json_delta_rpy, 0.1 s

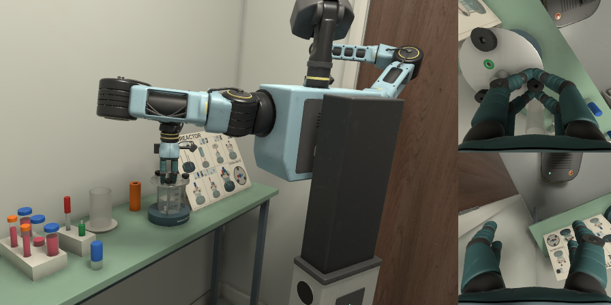R 366 -301 411, 0 0 -100, 0 100 0, 112, tips 19 -66 131, 19 66 131, -19 66 131, -19 -66 131. L 399 273 163, 0 0 -100, -95 32 0, 0, tips 20 2 129, 19 -7 131, -19 -3 130, -19 4 130. Base. Camera -627 680 546, 82 -51 -24, -51 -86 8

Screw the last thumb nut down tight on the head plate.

{"left": {"rotation": {"roll": 0.0, "pitch": 0.0, "yaw": -2.5}, "thumb": {"thumb_x": 0.4, "thumb_y": 15.1, "thumb_z": 5.0}, "index": {"index_x": 0.0, "index_y": -19.1, "index_z": 9.0}, "middle": {"middle_x": 0.0, "middle_y": -20.2, "middle_z": 9.0}, "ring": {"ring_x": 0.0, "ring_y": 19.3, "ring_z": 8.1}}}
